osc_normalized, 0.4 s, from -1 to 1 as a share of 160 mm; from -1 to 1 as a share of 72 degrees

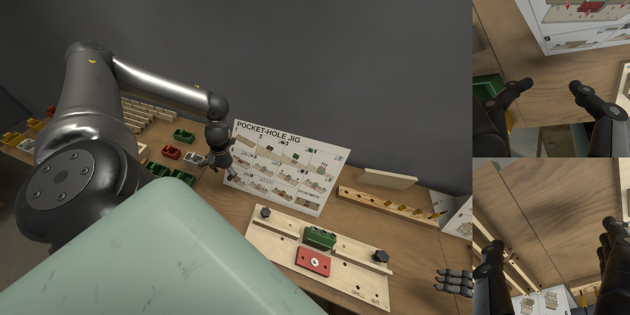R 518 -431 122, 0 0 -100, 0 100 0, 126, tips 0 -75 145, 23 74 147, 0 74 147, -23 74 147. L 362 350 115, 1 0 -100, 12 -99 0, 48, tips 0 34 145, 23 -103 129, 0 -32 146, -23 -101 131. Base. Head 42 53. Camera 110 50 732, 45 40 -80, 67 -75 0

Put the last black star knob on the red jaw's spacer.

[0.000, 0.000, 0.000, 0.000, 0.000, 0.000, -1.00, 0.000, 0.000, 0.000, 0.000, 0.000, 0.000, 0.000, 0.000, 0.000, 0.000, 0.000, 0.000, 0.199, 0.542, -0.025, -0.004, -0.003, 0.210, 0.23, 0.000, 0.000, 0.000, 0.000, 0.000, 0.000, 0.000, 0.000, 0.000, 0.000, 0.000, 0.000, 0.000, 0.000, 0.000, 0.000, 0.000]
